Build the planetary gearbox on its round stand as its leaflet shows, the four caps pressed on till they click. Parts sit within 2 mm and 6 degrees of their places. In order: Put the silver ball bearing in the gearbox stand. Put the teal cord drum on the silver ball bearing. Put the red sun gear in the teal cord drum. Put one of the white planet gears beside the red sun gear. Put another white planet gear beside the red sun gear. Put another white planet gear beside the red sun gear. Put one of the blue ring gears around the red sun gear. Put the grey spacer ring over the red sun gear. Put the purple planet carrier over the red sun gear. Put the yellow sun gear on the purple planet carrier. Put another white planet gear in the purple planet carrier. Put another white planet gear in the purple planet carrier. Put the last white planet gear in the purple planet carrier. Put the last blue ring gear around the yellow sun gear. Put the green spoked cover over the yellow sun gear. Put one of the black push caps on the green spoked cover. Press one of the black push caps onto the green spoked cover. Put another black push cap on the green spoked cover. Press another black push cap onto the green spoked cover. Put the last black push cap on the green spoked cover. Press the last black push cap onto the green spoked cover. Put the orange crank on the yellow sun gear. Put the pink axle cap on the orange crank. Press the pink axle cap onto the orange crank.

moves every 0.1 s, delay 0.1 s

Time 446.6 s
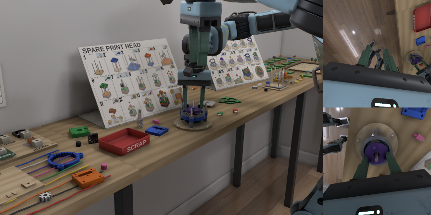C517 R529591541500600500401500512046e577525599 L521534441500600500469500595033e563500380

R500506500
R501505500501500500500
hold
R500500500
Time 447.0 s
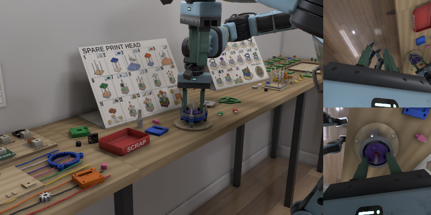C517 R529593541500600500401500512046e577527599 L521534441500600500469500595033e563500380

hold
hold
hold
R500500500500504500500
R501500500500507500500
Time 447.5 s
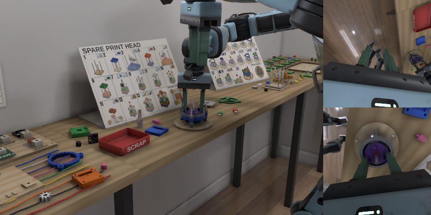C517 R529593541500600501401500512046e577526599 L521534441500600500469500595033e563500380

R501500500500506500500
hold
hold
hold
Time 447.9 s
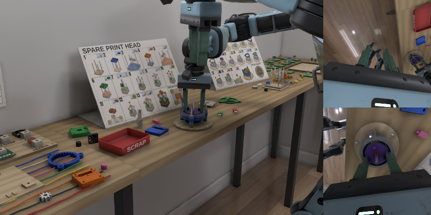C517 R530593541500600501402500519046e577527599 L521534441500600500469500595033e563500380

hold
hold
R500500501
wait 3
R499500500500500500510
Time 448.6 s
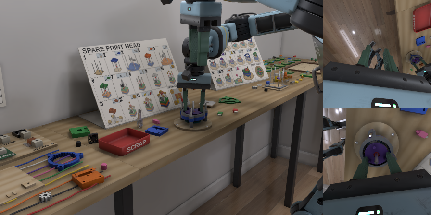C517 R530593541500600501402500519046e578527599 L521534441500600500469500595033e563500380

R499500500500500500508
R500500500
hold
R500497500
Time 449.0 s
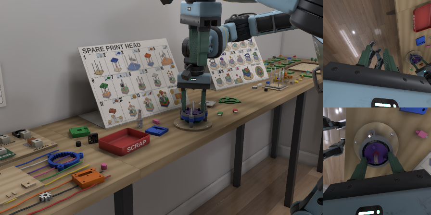C517 R529593541500600501402500519054e578527599 L521534441500600500469500595033e563500380

R500486500
R500474500
R500468500
R500470500
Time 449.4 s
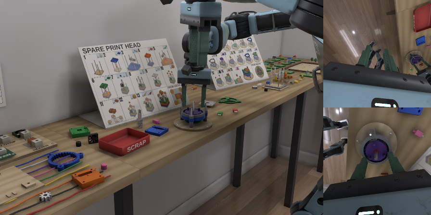C517 R529587541500600500402500519054e577524600 L521534441500600500469500595033e563500380

R500482500
R500494500
hold
hold
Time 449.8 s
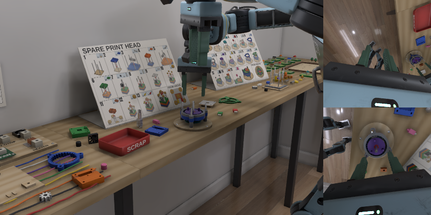C517 R529579541500600501402500519054e577520601 L521534441500600500469500595033e563500380

R513499516
R526497534500500500496
R535496547
R539495551499501500497e537494550
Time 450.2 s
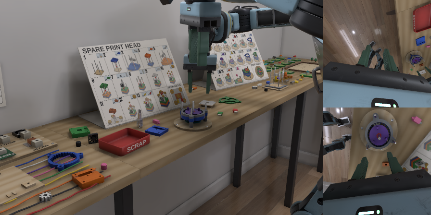C517 R537578550500600501402500519050e581520608 L521534441500600500469500595033e563500380

R540495552e543492550
R540495552500501499497
R540496553
R540495553
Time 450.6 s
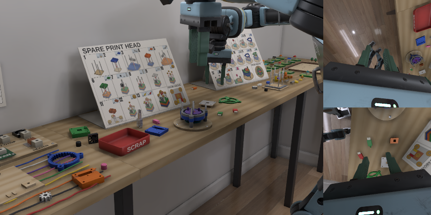C517 R554576573500600500402500521045e599517630 L521534441500600500469500595033e563501380

R540495553500501500500
R540495552500501500496
R539495552e564490520
R539495552501501499497e566489515
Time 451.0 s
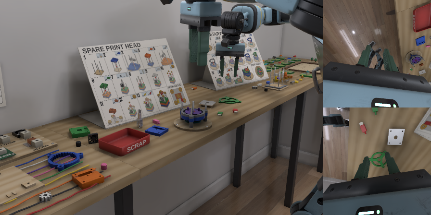C517 R572574595500600500402500521041e626515644 L521534441500600500469500595033e563501380

R539495553
R540496553500501499500
R540495553500501500500
R540495552500501500495
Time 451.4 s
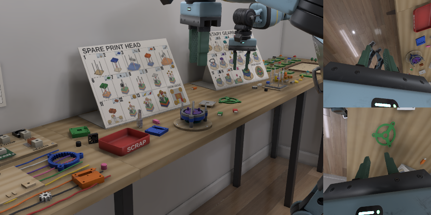C517 R589571618500600500403500523038e655511648 L521534441500600500469500595033e563500380

R539495552
R539495553501501500500
R539495553e544497484
R540495552501501500496e536499484
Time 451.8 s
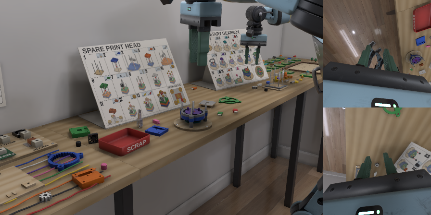C517 R606569641500600500403500524033e680508643 L521534441500600500469500595033e563500380

R540495552e530499485
R539495553500501499497e524497487
R539496553e519498489
R539495553e513499492
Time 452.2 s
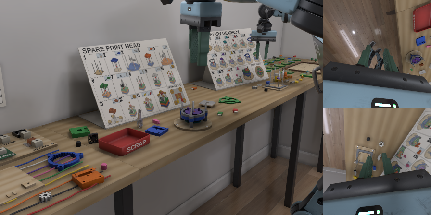C517 R624567663500600499403501526026e694507637 L521534441500600500469500595033e563500380

R540498552501501500500e508499495
R539506551501501500496e503500498
R537516550e498502501
R535527547e492504505
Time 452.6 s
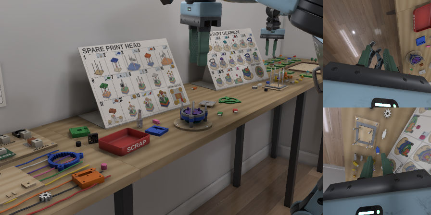C517 R641568685500600499404500527022e698507634 L521534441500600500469500595033e563500380

R530539540501501499500e487504508
R524545533e483505510
R517541525e483508510
R511532517
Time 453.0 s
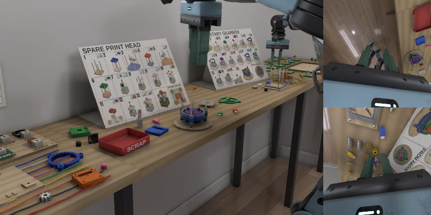C517 R654584701500600499404501528022e693509638 L521534441500600500469500595033e563501380

R504517509
hold
hold
hold
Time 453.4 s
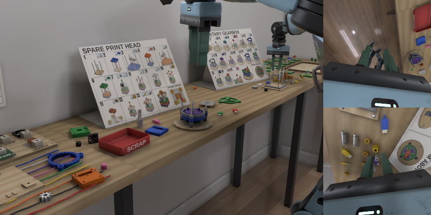C517 R656590704500600500404500527022e689511640 L521534441500600500469500595033e563500380

R500511496
R499521493500499500500
R499524494500498500500
R499522497
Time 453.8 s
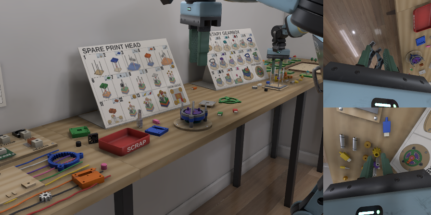C517 R656596702500600500404500527022e688511640 L521534441500600500469500595033e563500380

R500517498
R500511499
R501505500
hold
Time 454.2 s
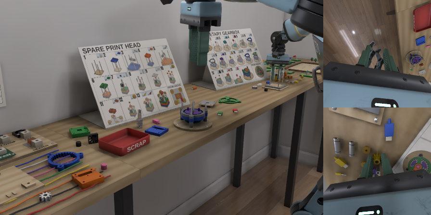C517 R656602702500600500403500526022e686511641 L521534441500600500469500595033e563500380

hold
R500502500500500500478
hold
hold
hold
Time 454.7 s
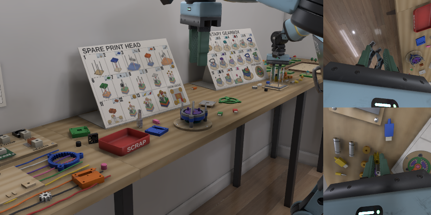C517 R656602702500600500403500526013e686511641 L521534441500600500469500595033e563500380

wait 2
R500502499
R500499497
R500487497
R499471498
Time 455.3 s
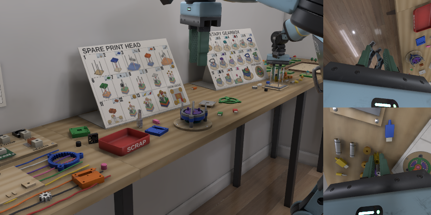C517 R656601701500600500403500526013e686511641 L521534442500600500469500595033e563500380

R498458497500498500500e518497491
R496450494500496500500
R491445488499494500500
R485444480499491500500
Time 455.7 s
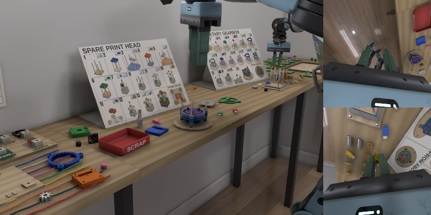C517 R654582699500600500402500522013e694509637 L521534441500600500469500595033e563500380

R475455468500489500500e512494492
R466471456500489500500e510498493
R461487449499489500500e504500497
R459497446499489500500e499499501
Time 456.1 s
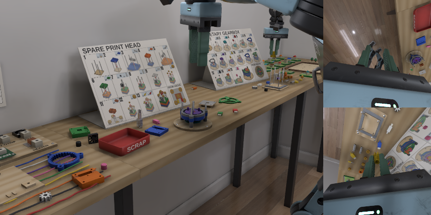C517 R642566684500600501400500507013e699507633 L521534441500600500469500595033e563501380

R458504445499490500500e494500504
R458505445499491500500e488501508
R458506445499490500500e483503511
R458504445499490501500e478502513
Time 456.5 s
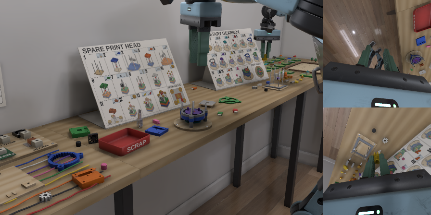C517 R625567661501600501400501492013e697507635 L521534441500600500469500595033e563501380

R459506445499491500500e470503516
R459506446499491500500e464505518
R459505446499490500500e458505517
R459505446500490500500
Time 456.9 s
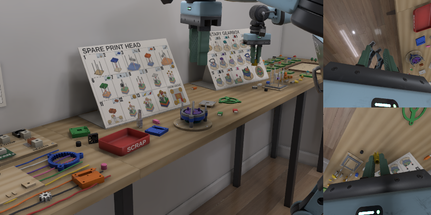C517 R607569638500600500402500478013e685508642 L521533441500600500469500595033e563500380

R460506446500491500500
R459503447499491501500
R460505446499491500500
R460505446500491500500
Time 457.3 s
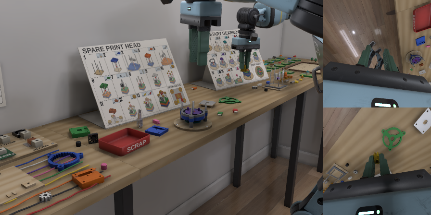C517 R589571615500600500407500464013e661510648 L521534441500600500469500595033e563500380

R459504447500491500500
R459504447499490500500e430506487
R460505447500490501500e431504480
R460505447500491501500e434505474
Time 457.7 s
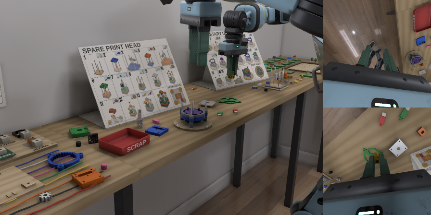C517 R571573592501600500413501451013e630514645 L521534441500600500469500595033e563500380

R460505447500491500500e437507468
R459504447500491500500e441506463
R459504446500490501500e446505459
R459505446500490501500e451504455
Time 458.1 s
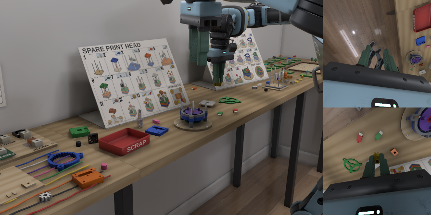C517 R553575570501600501420501440013e602517632 L521534441500600500469500595033e563500380

R460505447500491501500
R460505448499491501500
R463504452499491501500
R469503460500493501500
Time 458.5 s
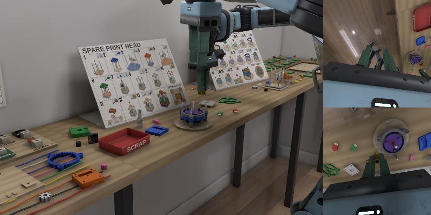C517 R536578547501600501429501429013e583519611 L521534441500600500469500595033e563500380

R482502477500496501500
R494501493
hold
hold
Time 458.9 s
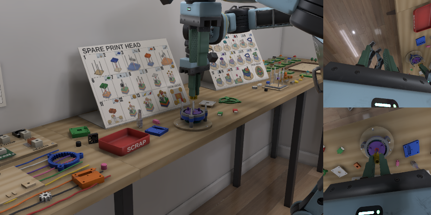C517 R529578538500600501433500426013e576519598 L521534441500600500469500595033e563500380

hold
hold
R500501500
R500503501
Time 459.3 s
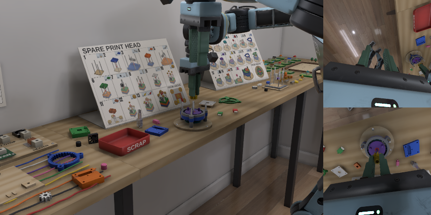C517 R529578538500600500433500426013e576519599 L521534441500600500469500595033e563500380

R499505500
R499506500
R500506500
R500506500
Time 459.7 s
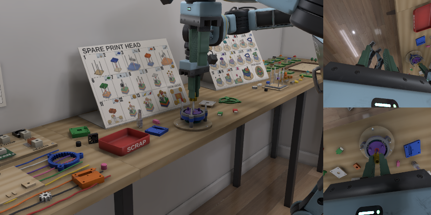C517 R529580539500600501433500426013e576520598 L521534441500600500469500595033e563500380

R500506500500500499500
hold
hold
hold
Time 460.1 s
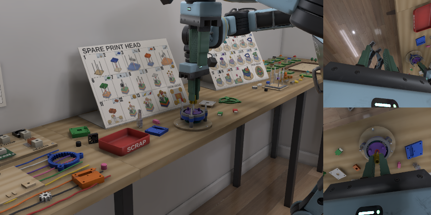C517 R529582539501600501433501426013e576522598 L521534441500600500469500595033e563500380

R500511500
R500521500
R500521500
R499513500
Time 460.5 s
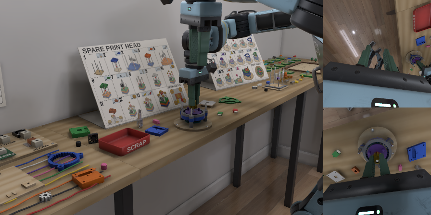C517 R529588539501600501433501426013e576524598 L521534441500600500469500595033e563500380

R500506500
hold
hold
R500500500500500500510
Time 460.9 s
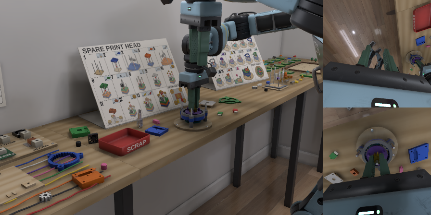C517 R529590539501600501433501426013e577526597 L521534441500600500469500595033e563500380

R500500500500500500508
hold
hold
R500498500
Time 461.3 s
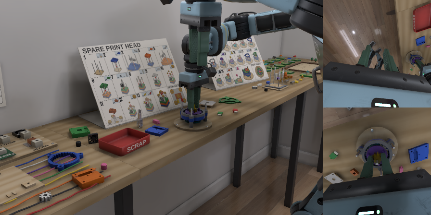C517 R529590539501600501433501426021e577526597 L521534441500600500469500595033e563500380

R500489500
R500479500
R500474500
R500476500
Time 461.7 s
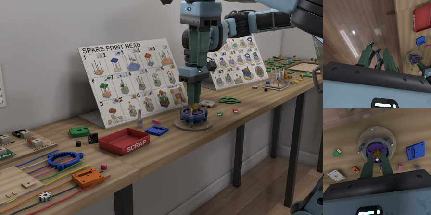C517 R529584539501600501433501426021e576523598 L521534441500600500469500595033e563500380

R500485500
hold
hold
hold
L496508486500498500500
